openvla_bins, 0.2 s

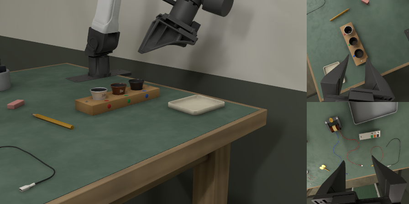R -388 -14 470, 3 96 28, 77 -20 61, 75. L -22 -126 869, -46 89 -1, -19 -8 98, 48. Camera 248, 0 -96 -29

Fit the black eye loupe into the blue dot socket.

128 128 128 128 128 128 255 127 126 128 127 129 129 163
